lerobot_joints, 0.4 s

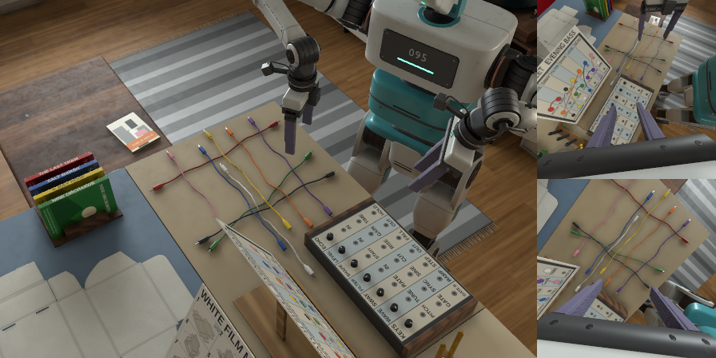R joints 127 42 -117 116 -66 79 -39, 390 -174 248, 0 0 -100, -97 -25 0, 109. L joints 101 51 -69 96 115 -98 -18, 453 179 383, 6 -41 -91, -95 -30 8, 45. Torso joints 377. Base. Camera 1320 452 1325, -53 -41 -75, -62 79 0
{"right_j1.pos": 126.8, "right_j2.pos": 41.7, "right_j3.pos": -117.1, "right_j4.pos": 115.8, "right_j5.pos": -65.8, "right_j6.pos": 78.5, "right_j7.pos": -39.4, "right_grip.pos": 85, "left_j1.pos": 101.4, "left_j2.pos": 50.9, "left_j3.pos": -68.7, "left_j4.pos": 96.1, "left_j5.pos": 114.6, "left_j6.pos": -97.9, "left_j7.pos": -17.8, "left_grip.pos": 35, "t1.pos": 377.1, "forward.pos": 0.0, "left.pos": 0.0, "turn_left.pos": 0.0}

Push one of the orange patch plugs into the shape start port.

{"right_j1.pos": 123.9, "right_j2.pos": 38.9, "right_j3.pos": -122.6, "right_j4.pos": 114.4, "right_j5.pos": -69.5, "right_j6.pos": 71.7, "right_j7.pos": -23.1, "right_grip.pos": 38, "left_j1.pos": 98.1, "left_j2.pos": 50.4, "left_j3.pos": -66.3, "left_j4.pos": 87.3, "left_j5.pos": 116.8, "left_j6.pos": -100.4, "left_j7.pos": -40.5, "left_grip.pos": 35, "t1.pos": 377.7, "forward.pos": 0.0, "left.pos": 0.0, "turn_left.pos": 0.0}
